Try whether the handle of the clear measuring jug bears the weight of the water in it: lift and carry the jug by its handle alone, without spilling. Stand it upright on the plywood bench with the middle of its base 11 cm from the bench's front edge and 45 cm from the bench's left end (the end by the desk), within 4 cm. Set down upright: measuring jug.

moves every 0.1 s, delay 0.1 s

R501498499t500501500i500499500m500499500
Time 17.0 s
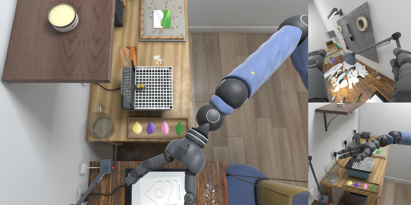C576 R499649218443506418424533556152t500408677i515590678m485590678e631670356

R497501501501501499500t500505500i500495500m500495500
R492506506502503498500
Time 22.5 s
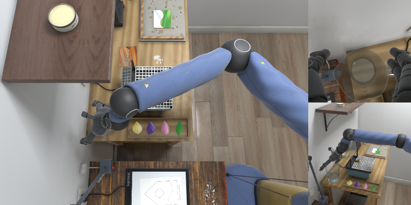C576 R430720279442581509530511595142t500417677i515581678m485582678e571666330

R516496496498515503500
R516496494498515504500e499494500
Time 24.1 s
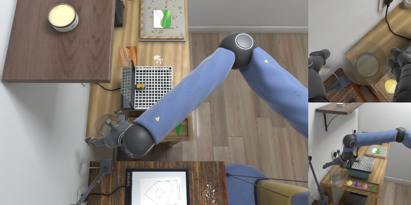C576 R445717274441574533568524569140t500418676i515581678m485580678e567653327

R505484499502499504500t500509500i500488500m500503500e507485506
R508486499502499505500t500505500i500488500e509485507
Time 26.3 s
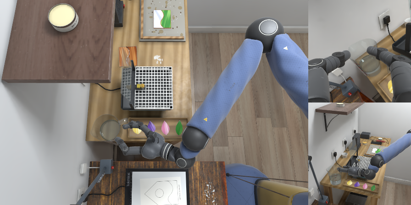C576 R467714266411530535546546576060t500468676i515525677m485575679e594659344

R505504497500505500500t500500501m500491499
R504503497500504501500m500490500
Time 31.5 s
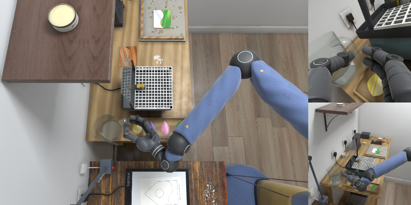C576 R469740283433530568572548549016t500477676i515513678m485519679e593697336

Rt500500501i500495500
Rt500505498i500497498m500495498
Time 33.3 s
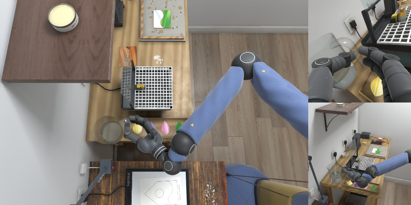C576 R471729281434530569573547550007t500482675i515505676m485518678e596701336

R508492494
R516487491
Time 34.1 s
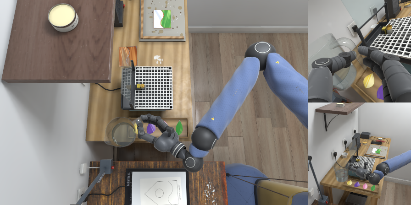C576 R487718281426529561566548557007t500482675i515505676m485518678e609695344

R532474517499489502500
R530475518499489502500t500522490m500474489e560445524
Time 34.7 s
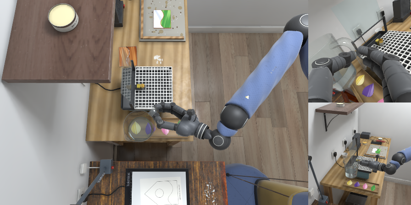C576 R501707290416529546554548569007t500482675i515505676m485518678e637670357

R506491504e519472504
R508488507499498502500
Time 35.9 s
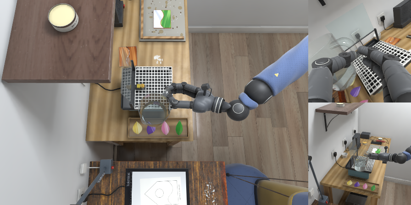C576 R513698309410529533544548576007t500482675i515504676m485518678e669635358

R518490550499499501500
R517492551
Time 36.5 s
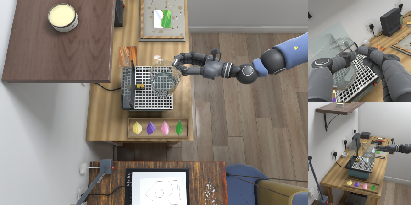C576 R523695342410529532543548577007t500482675i515504676m485518678e691612350

R513499550498503501500e510491493
R512501549499503501500m500474488e507493495
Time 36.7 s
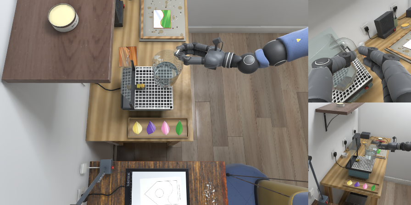C576 R525695353410529534544548576007t500482675i515504676m485518678e694610348

R512503548499503501500e505497497
R512505545499503501500e502502500
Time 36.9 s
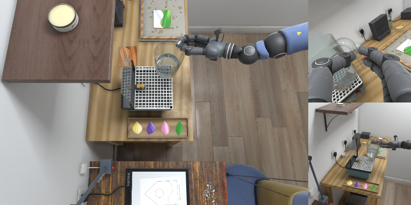C576 R527696363411529535545548575007t500482675i515504676m485518678e696608346

R512509542499504501500e499504502
R511513538499504501500e495507504
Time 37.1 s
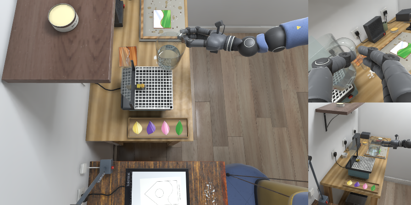C576 R530698373412529537547548574007t500482675i515504676m485518678e697607346

R510518533499503501500e493509505
R509523527499503501500e490513507
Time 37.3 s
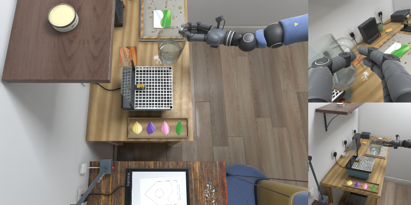C576 R531702381413529539549548573007t500482675i515504676m485518678e697608346

R509528521499503501500e488517509
R509531516499504501500e486519510
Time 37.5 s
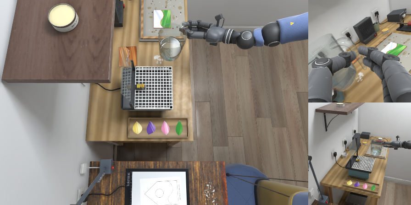C576 R533708387413530540550548572007t500482675i515504676m485518678e695610348

R508533511e484520510
R508535506499503501500
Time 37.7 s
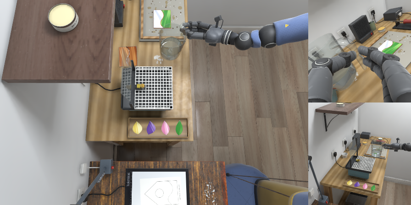C576 R535715390414529542552548571007t500482675i515504676m485518678e693613349

R507535503
R506532501499502502500
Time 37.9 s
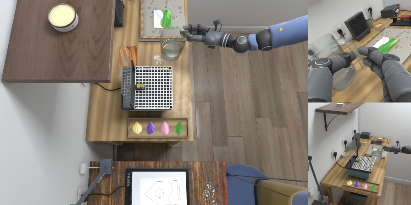C576 R536723391415530544553548570007t500482675i515504676m485518678e690617351

R505529499499502502500
R504524499499502501500
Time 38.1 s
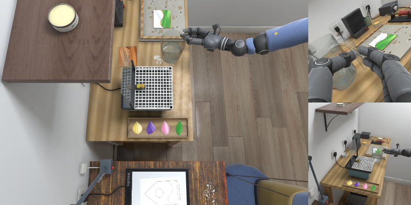C576 R537730392415529545553548569007t500482675i515504676m485518678e686620353

R503517498
R502507498499501501500
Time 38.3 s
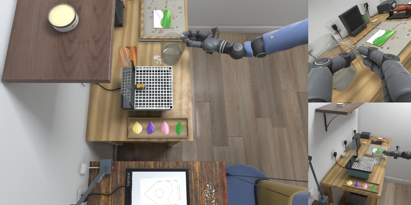C576 R537736392416529545554548569007t500482675i515504676m485518678e683623354

hold
hold
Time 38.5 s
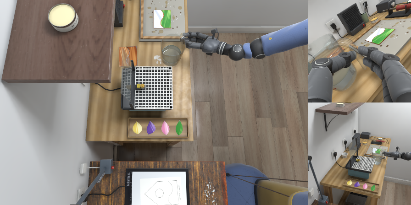C576 R537737392416529546554548569007t500482675i515504676m485518678e682625355

hold
hold
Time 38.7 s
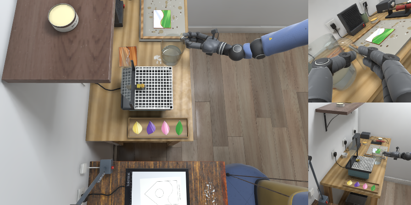C576 R537737391416529546555548569007t500482675i515504676m485518678e682625355

hold
R501498499t500521490i500485492m500473487
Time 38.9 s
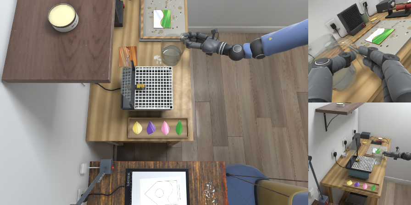C576 R537737391416529546555548569007t500482675i515504676m485518678e682625355

R501500499
R502502499
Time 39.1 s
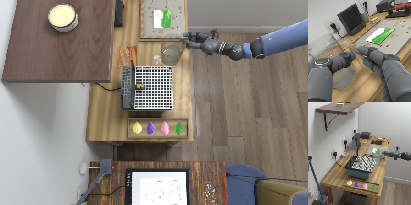C576 R537737392416529546555548569007t500482675i515504676m485518678e682625355

R502502499
R501501499
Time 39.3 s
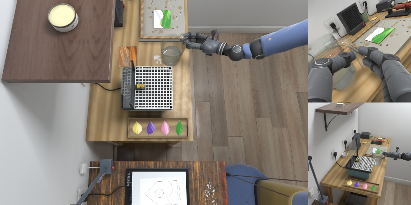C576 R538739392416529546555548569007t500482675i515504676m485518678e681625355

R501501498
R501502498
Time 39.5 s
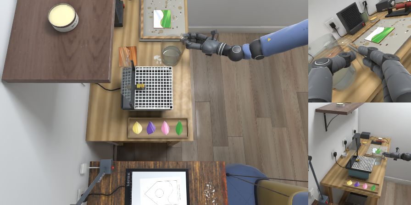C576 R537739392416529546554548569007t500482675i515504676m485518678e681626355

R501502499
R501501499
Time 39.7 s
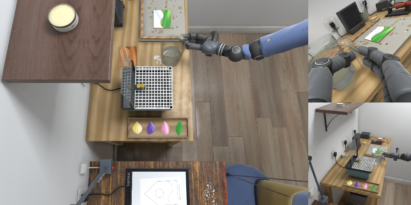C576 R537740391416529546555548569007t500482675i515504676m485518678e680626355

R501501499
R501501498
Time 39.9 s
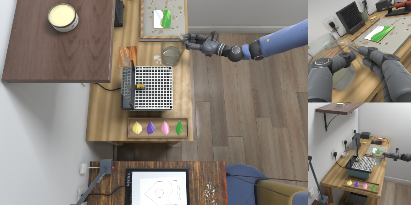C576 R537741392416529546554548569006t500482675i515504676m485517678e680627355

R501496498
hold
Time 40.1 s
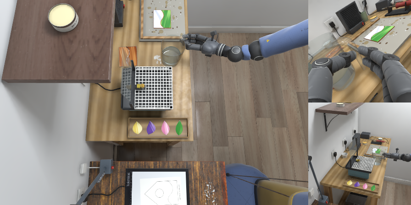C576 R537741392416529546554549568006t500482675i515504676m485517678e679627356

hold
R501497499
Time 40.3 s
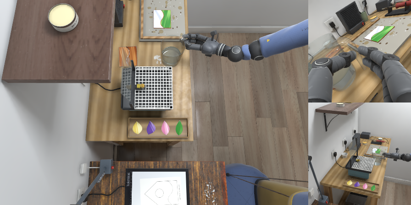C576 R537741392416529546554548568006t500482675i515504676m485517678e680627355

hold
hold
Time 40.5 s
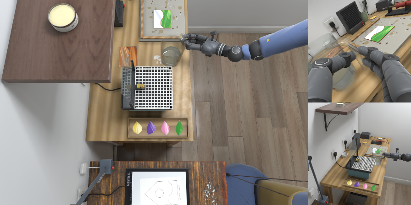C576 R537741392416529546554548569006t500482675i515504676m485517678e680627355

R501498499500500500500t500512495i500492496m500485494
Rt500501500i500499500m500498500
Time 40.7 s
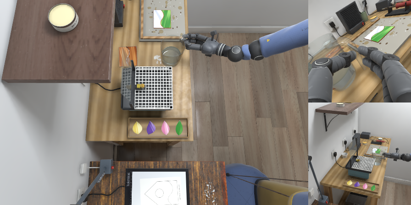C576 R537741392416529546555548569006t500482675i515504676m485517678e680627355

Rt500499500i500501500m500501500
Rt500498500i500503500m500503500
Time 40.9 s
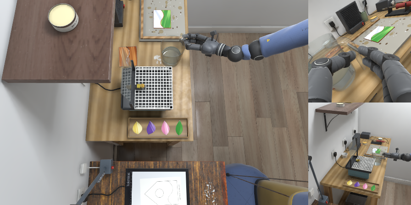C576 R537741392416530546555547569009t500480676i515505676m485518678e680627355

Rt500498499i500504499m500504499
Rt500494500i500511501m500507500
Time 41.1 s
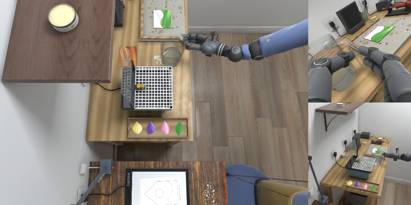C576 R537741392416529546555548569012t500478676i515506676m485519678e680627355

Rt500492500i500516502
Ri500515502m500503500
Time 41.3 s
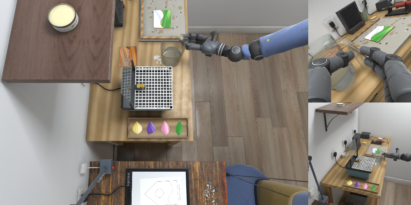C576 R537741392416529546555548569020t500475676i515511676m485523678e680627355

Rt500499500m500501500
Rt500502501i500505501
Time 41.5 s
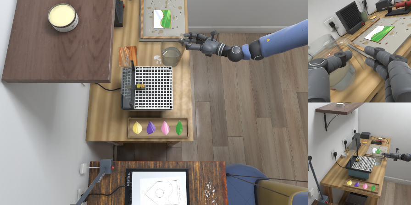C576 R537741392416529546555548569030t500471676i515521677m485525678e680627355

R502497497
R505496494
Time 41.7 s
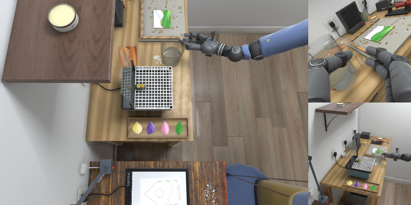C576 R537741392416529546555548569029t500472677i515524678m485525678e680627355

R509495491t500501500i500501500
R514494487
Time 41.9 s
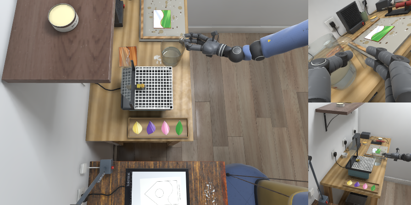C576 R539740390416530546555548569029t500473677i515524678m485525678e680626355

R519491482
R524486477
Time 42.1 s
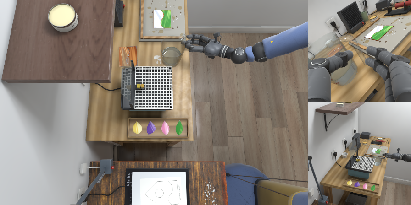C576 R542739387416530546555548568029t500473677i515525678m485525678e681624355

R526481475
R527477474
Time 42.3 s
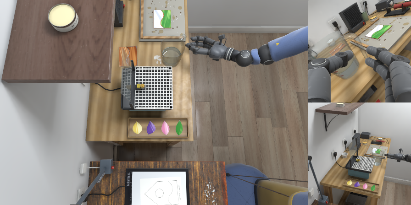C576 R547736383416530546555548568029t500473677i515525678m485525678e684621353

R525475475
R521475479
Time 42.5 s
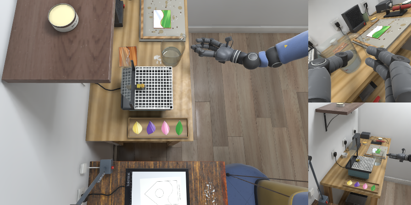C576 R553732378416530546555548568029t500473677i515525678m485525678e688616351

R515480485e514487492
R507490492
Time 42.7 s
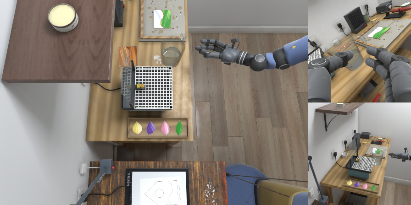C576 R557727374416530546555548568029t500473677i515525678m485525678e691611349

hold
hold
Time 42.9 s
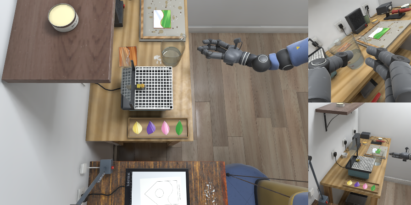C576 R558726372416530546555548568029t500473677i515525678m485525678e694609348

hold
hold
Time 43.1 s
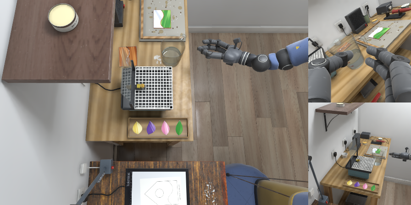C576 R557726373416530546555548568029t500473677i515525678m485525678e694609348

hold
R501498499
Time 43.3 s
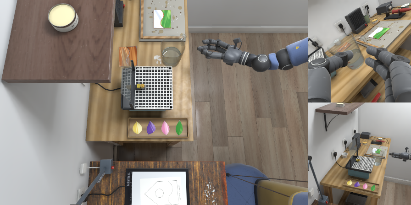C576 R557726373416529546555548569029t500473677i515525678m485525678e694609348

hold
hold
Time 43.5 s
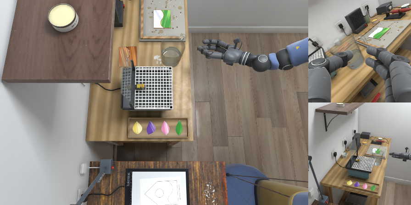C576 R558726373416529546554548569029t500473677i515525678m485525678e694609348

hold
hold
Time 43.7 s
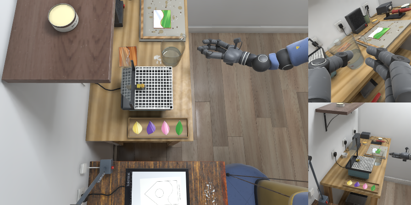C576 R558726373416529546554548569029t500473677i515525678m485525678e694609348

done
